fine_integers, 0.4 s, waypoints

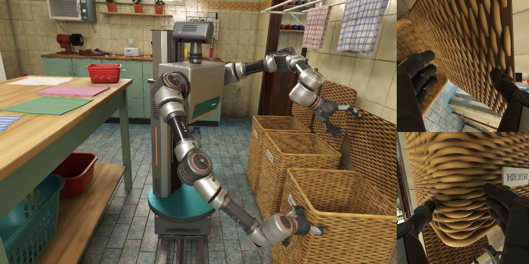R 710 -183 500, 38 87 -32, -92 40 0, 79, tips 0 -53 145, 23 39 147, 0 43 146, -23 51 146. L 753 72 841, 81 36 -47, 56 -18 81, 85, tips 0 53 145, 23 -51 147, 0 -50 147, -23 -50 147. Base. Camera 722 -1106 1151, -47 81 -35, 86 51 4
71019,-18271,50023,-10817,16486,7747,7875,0,-5329,14481,2303,3851,14678,0,4316,14642,-2303,5087,14620,75308,7240,84105,16927,17192,13486,8519,0,5307,14463,2303,-5050,14693,0,-4982,14695,-2303,-4983,14695,0,0,0

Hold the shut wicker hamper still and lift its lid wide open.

71155,-18126,49920,-10764,16541,7708,6357,0,-4784,14508,2303,3813,14675,0,3866,14637,-2303,4202,14684,82690,10790,87042,17293,17416,13260,8861,0,5559,14449,2303,-5014,14694,0,-5014,14694,-2303,-5015,14694,-18,16,3
